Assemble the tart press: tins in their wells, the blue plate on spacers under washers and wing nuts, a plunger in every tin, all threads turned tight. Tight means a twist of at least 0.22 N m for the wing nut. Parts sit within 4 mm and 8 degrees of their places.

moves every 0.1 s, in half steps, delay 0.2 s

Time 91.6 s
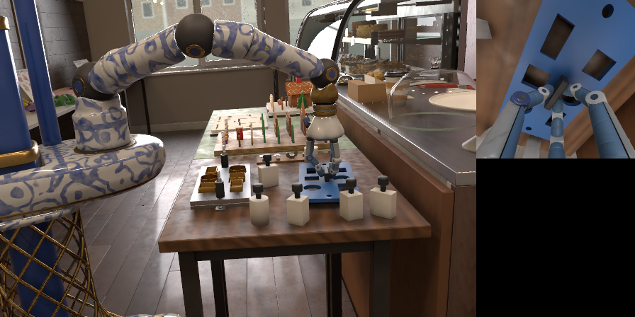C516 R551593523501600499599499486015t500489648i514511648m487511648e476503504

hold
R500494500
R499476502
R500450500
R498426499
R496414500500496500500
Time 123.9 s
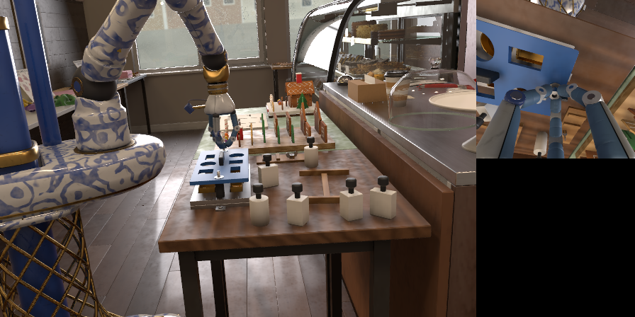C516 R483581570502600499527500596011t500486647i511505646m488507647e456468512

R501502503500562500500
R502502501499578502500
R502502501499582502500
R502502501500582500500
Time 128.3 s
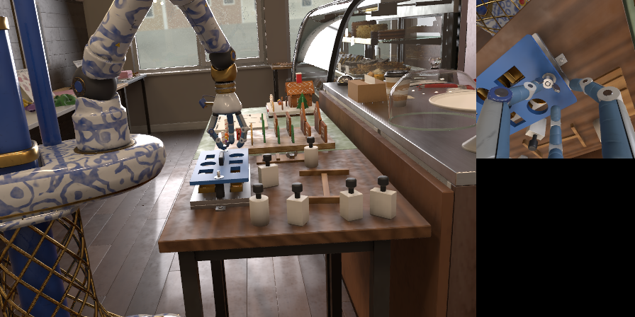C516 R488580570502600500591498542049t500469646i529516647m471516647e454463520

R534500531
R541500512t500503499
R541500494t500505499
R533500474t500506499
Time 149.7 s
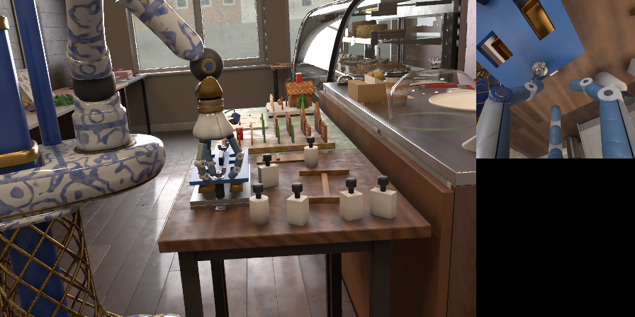C516 R481581496501600499543498410047t500471646i528516646m472516646e423461492

R527500530
R541500516t500495501
R544500498t500496501
R539500482
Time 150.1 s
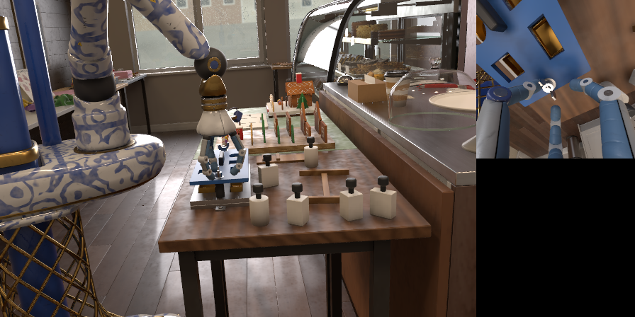C516 R484581503500600498543498410049t500468646i528516646m472516646e427460494

R524500465
R508500457t500503500
R490500459t500505499
R474500467t500506499
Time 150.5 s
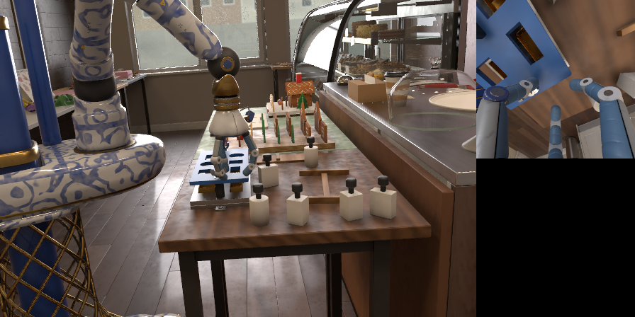C516 R490581498500600499543499410053t500462647i528516646m472516646e430464491

R461500484t500506499
R458500499e477480515
R471500503
R487502503
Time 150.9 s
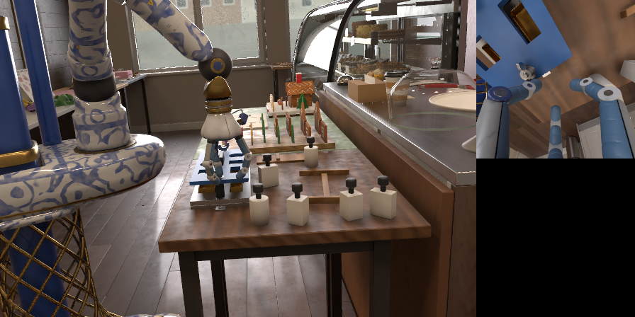C516 R485581493500600499542499409049t500469646i528516646m472516646e426463490

hold
Rt500497501
R498500504t500496501
R495500511
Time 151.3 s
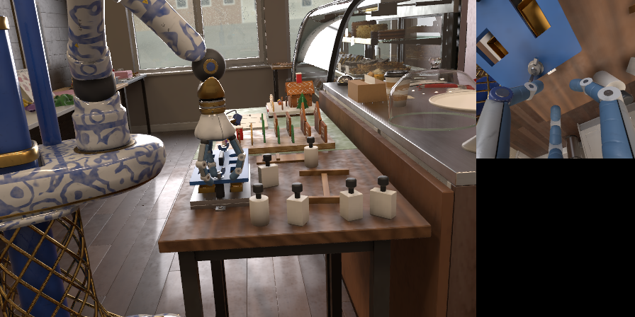C516 R482581493500600498543499410047t500471646i528516646m472516646e424462491

R489500517t500495501
R488500523
R492500525502500501500t500494501
R498500526t500493501
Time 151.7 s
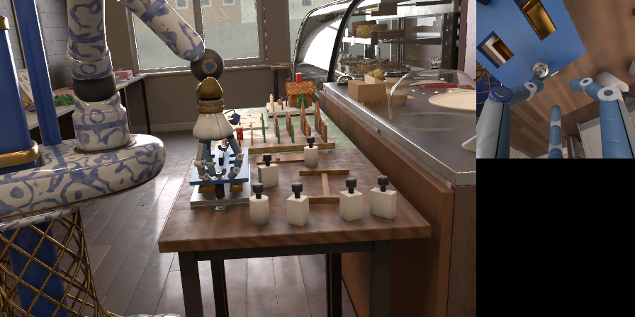C516 R481581496500600498543498410048t500470646i528516646m472516646e424461492

R505500525t500491502
R511500526t500489502
R515500523t500487503
R514500521t500484503
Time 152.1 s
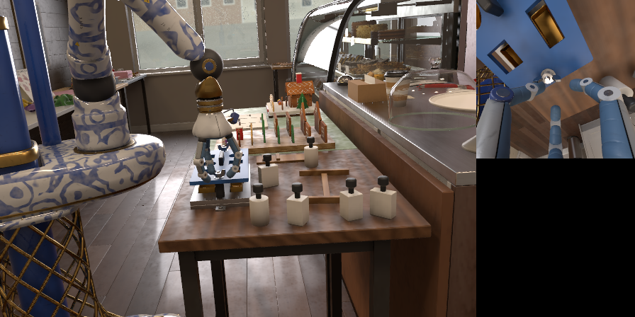C516 R481581499500600499543499410045t500474645i528516646m472516646e425460494

R514498516t500482504
Rt500481504
Rt500479504
R511500514t500492503i498499500m502499500
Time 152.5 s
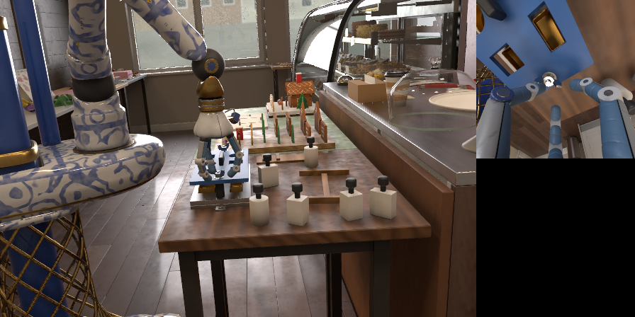C516 R481581500499600499544500410045t500474645i528516646m472516646e426460494

R504500509t500498502i496498500m504498500
R499498502t500499502
R498496495i496498500m504498500
R497490492t500503500i494496498m506496498
R502474492t500510496i486492494m514492494
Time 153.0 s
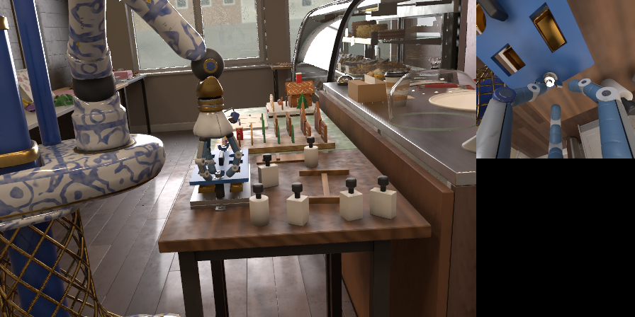C516 R481581500500600499544500410040t500476645i526515646m475515646e425460494

R509462491498498499500t500499500i500500501m500500501
R536460478500488500500
R565466461500478500500
R585478449500470500500t500497501
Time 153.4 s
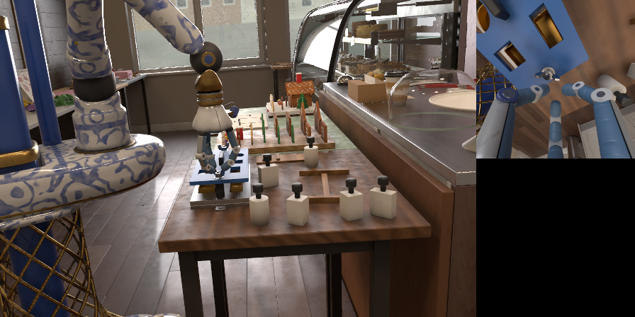C516 R481576499500600499544499410022t500481644i516510643m484509643e422458495

R588488446500468500500
R587494448501468498500
R590500447499468497500
R590504447499468497500
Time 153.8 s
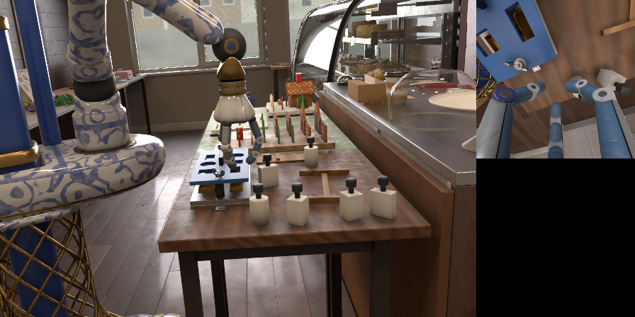C516 R496571489499600500560500420037t500474646i523513647m477513647e427466487

R587508448498468499500
R578514452498472499500
R569518461497476496500
R550522472497482496500
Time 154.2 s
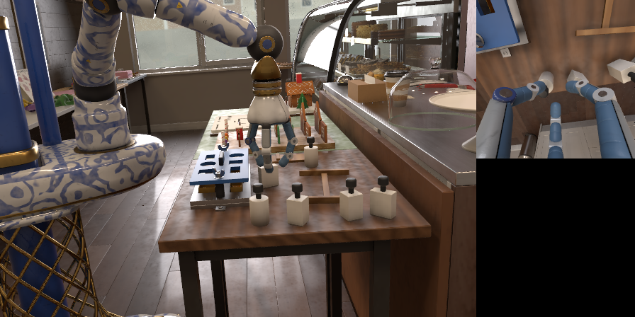C516 R514572478500600500576500435037t500474647i523513647m477513647e439479480

R530522481498490499500
R513514491498496499500
hold
hold
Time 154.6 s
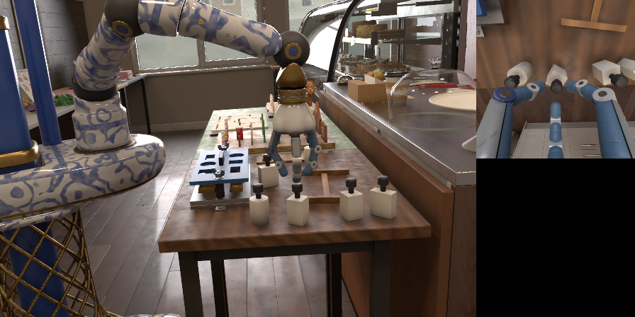C516 R525576472500600500584500446037t500474647i523513647m477513647e447490478

hold
R497510501498500499500t500503500i497498500m503498500
R496520500t500505500i495497500m505497500
R496524500t500505500
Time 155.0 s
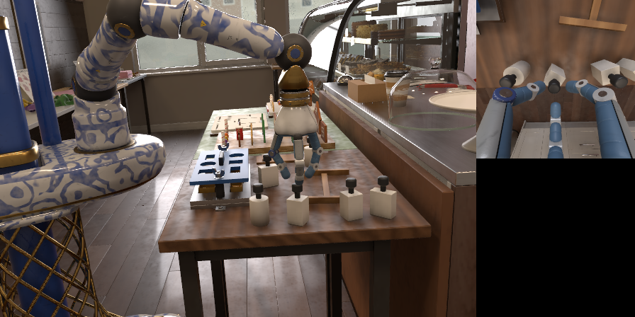C516 R525576471500600499584499446037t500474647i523513647m477513647e448490478

R498522499t500505500i495497500m505497500
R498516499t500505500i495497500m505497500
R498510499t500505500i495497500m505497500
Rt500505500i495497499m505497499
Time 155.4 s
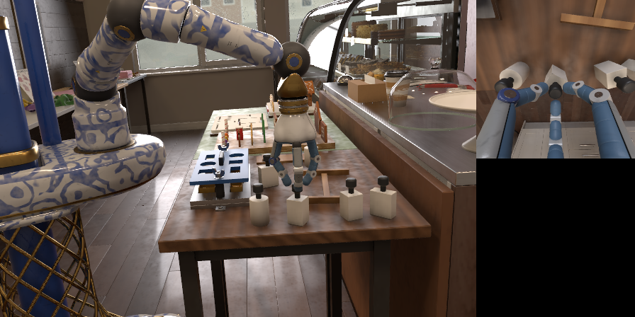C516 R525581471501600498584499446026t500479647i518511647m482510647e448491478

Rt500501500i497498499m503499499
Rt500505497i491495495m508495495
Rt500510495i485491492m514492492
Rt500513493i482490489m517490490
hold
R500496500
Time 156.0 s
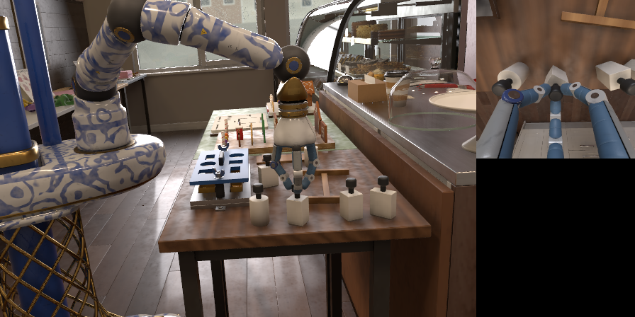C516 R525582471501600498584499446017t500483646i515508647m486508647e448492477

R499474502500498500500i484490490
R495450506500496500500
R480426517500490500500
R466412532500484500500
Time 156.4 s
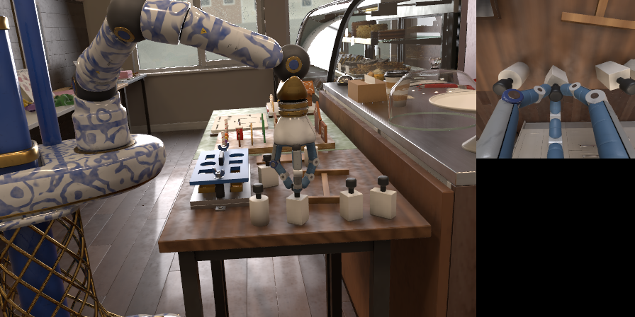C516 R525580471501600498585499447016t500484646i514508647m486508646e447491478

R449414548499480502500e447426525
R436426559499480502500
R427442568502478501500
R421452572502478501500
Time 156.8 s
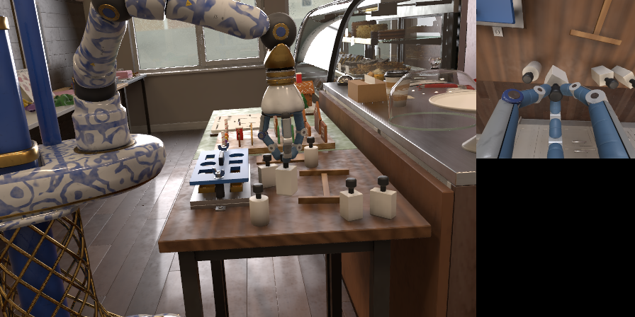C516 R518564477501600498589498455016t500484646i514508646m486508646e439479481

R419464575501478503500
R418472577501478503500
R415482578501478503500
R413490577503480504500
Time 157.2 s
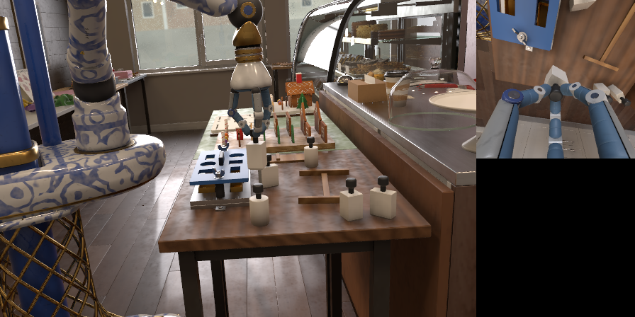C516 R505555490502600498595497468016t500484646i514508646m486508646e425465487

R415502578503480504500
R419514575502478501500
R425530567502480501500
R437542558502482501500
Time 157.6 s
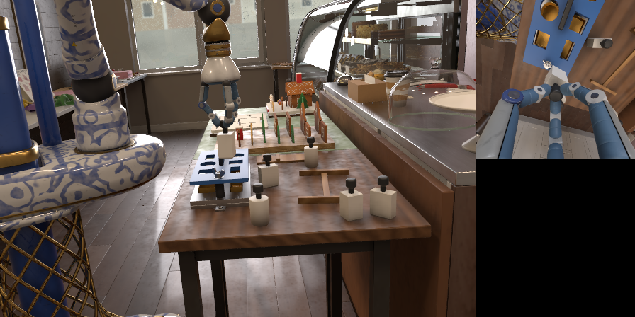C516 R486552508501600498599499484016t500484646i514508646m486508646e412456496

R460544538504488502500
R479538519501494503500m517492490
R493524505
hold
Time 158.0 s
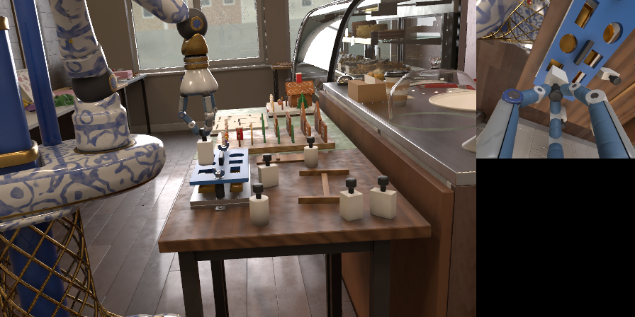C516 R473560520501600498600499497016t500484646i514508646m486508646e407453501

hold
R500500500
Re499504488
hold
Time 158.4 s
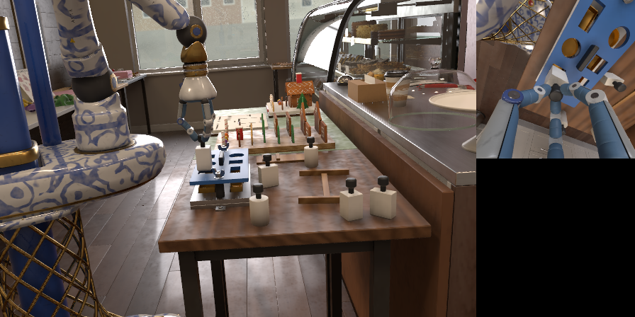C516 R472563521500600498600500497016t500484646i514508646m486508646e409453501

hold
R501500503503498499500
R501502503
R499508502501500498500
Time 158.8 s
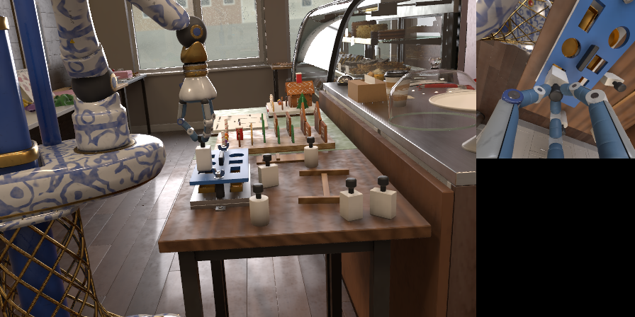C516 R472563521501600498600499497016t500484646i514508646m486508646e409454499

R499514502
R499522502
R500528500
R500536500
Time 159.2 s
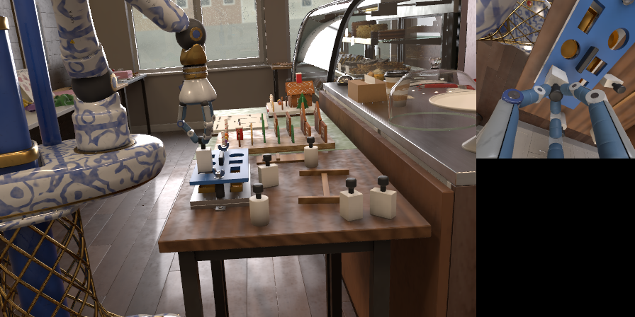C516 R472565521501600499600499498016t500484646i514508646m486508646e410454499

R500542500
R500540500
R500532500
R500516500i483491490m516492491
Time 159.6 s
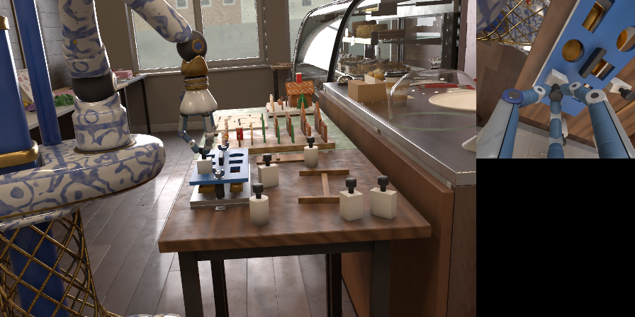C516 R472572521501600499600499498016t500484646i514508647m486508646e416455498

hold
hold
R499502502t500509496i487493493m512494494
R500504500t500503499i495497498m504498498
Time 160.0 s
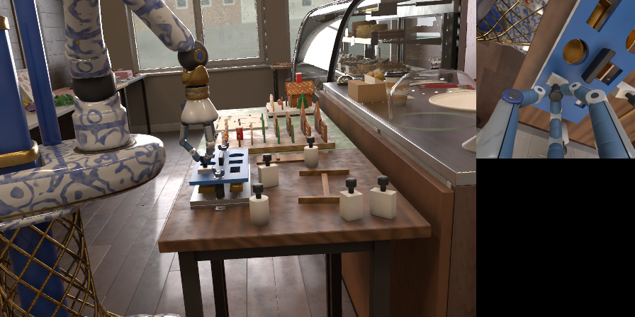C516 R473577521501600499600498498016t500484646i514508647m486508646e419456498

Rt500499500i501500500m499500500
Rt500499500i501501500m499500500
R500496500t500498500i501501500m499501500
R500490500t500498499i502501499m499501499
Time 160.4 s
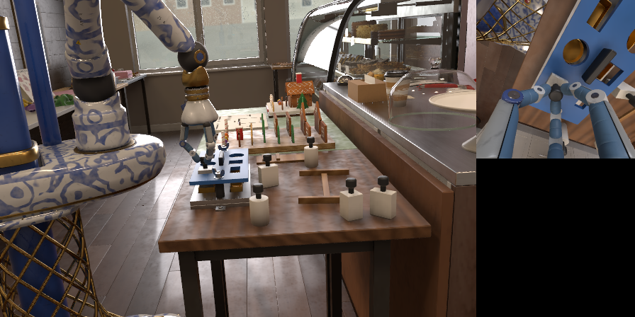C516 R473577521502600499600498498019t500483646i515509647m485509647e420456498

R501474498t500494500i505503500m495503500
R507460490t500493500i507504500m493504500
R528462463500496500500i505503500
R547472434502494501500
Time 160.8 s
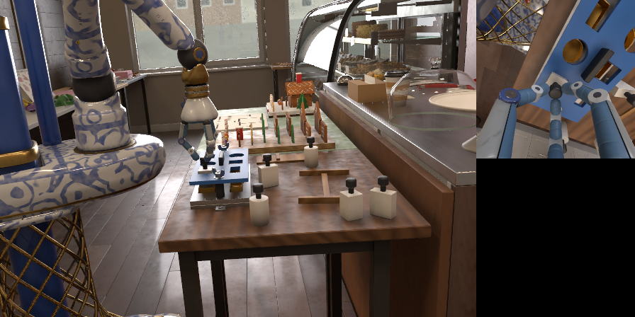C516 R473575521502600499600498498024t500479646i518510647m483510646e418456498

R561486416502492501500
R563496411500492500500
R563502411498492499500
R563506411497492501500
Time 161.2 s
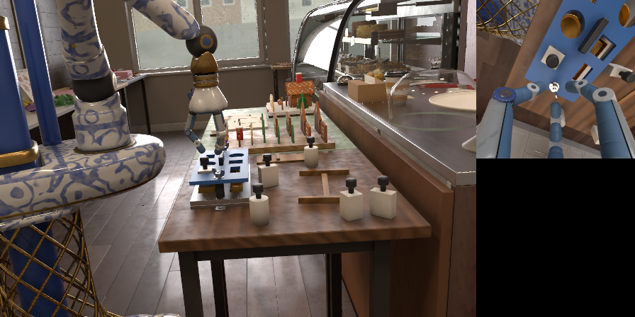C516 R481568509501600500600499502036t500474646i523513647m477513647e415460491

R562512413497490501500
R562516413496490498500
R557522419496492498500
R549524431498494499500
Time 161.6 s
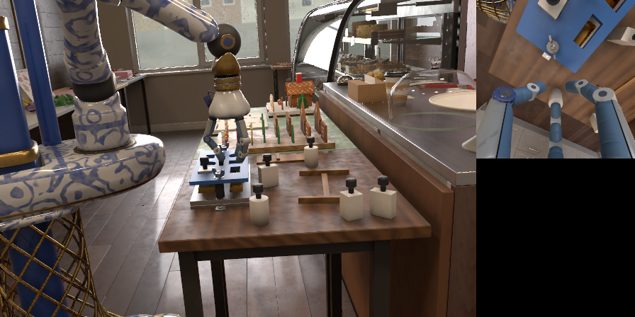C516 R493570491500600500600500508036t500474646i523513647m477513647e421470481

R536526451498496499500
R524524472
R511516488
hold
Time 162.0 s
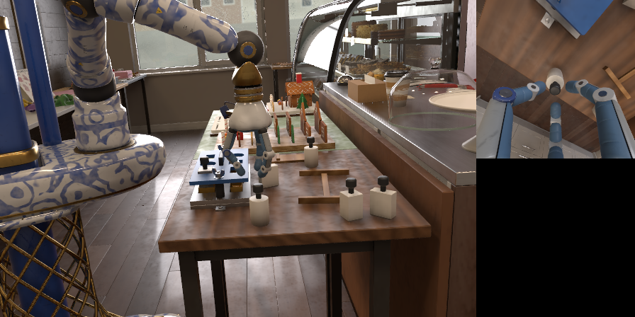C516 R503574476500600500599500512036t500474646i523513647m477513647e428480475

R500500500
hold
R500502500t500502500i498499500m502499500
R500510500500498500500t500504500i496498500m504498500
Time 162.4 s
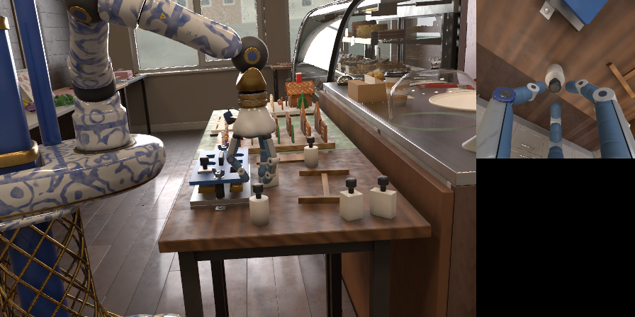C516 R504576474500600499599500513036t500474646i523513647m477513647e429481474

R497520501i496498500
R497526501t500504500i496497500m504497500
R500524500498500499500t500504500i496497500m504497500
R500516500t500504500i496497500m504497500
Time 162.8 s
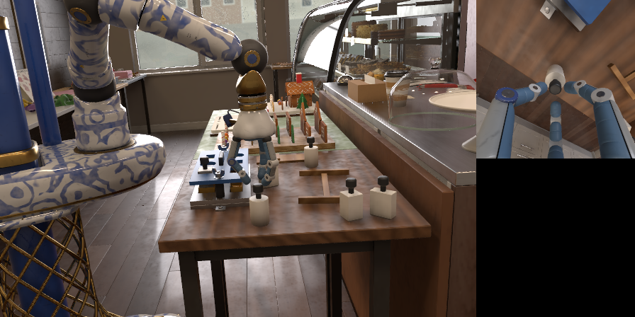C516 R504578474500600499599500513030t500477646i520511647m480512647e430482474

R500508500t500504500i495498500m504498500
Rt500504500i495498500m505498500
Rt500500499i498499499m502499499
Rt500504498i493496496m507496496
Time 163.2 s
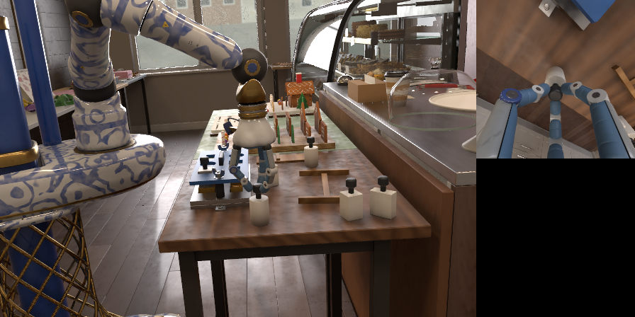C516 R504582474501600498599499513020t500482646i516509647m484509647e431483473

Rt500509495i487492492m513492492
Rt500513494i484491490m516491490
Rm515492492
R499496502t500511495i485492491m515492492
R498476504
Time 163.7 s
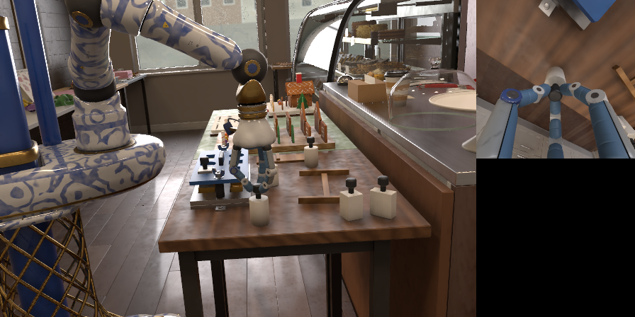C516 R504582474501600498599499513017t500483646i514507646m486508646e431484473

R495452509
R485430530t500511495
R474420552
R464420571
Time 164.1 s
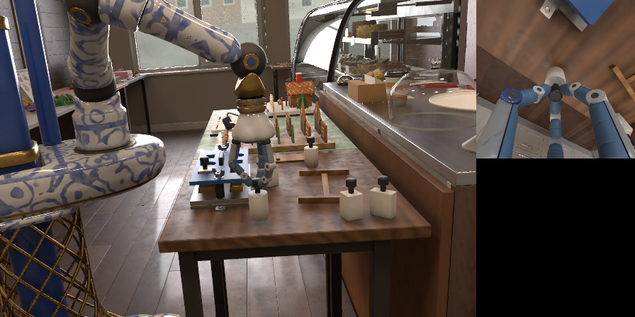C516 R504578475501600498599499513017t500483646i514508646m486508646e429481474

R458430582
R455440587501500503500
R454446591
R452454594
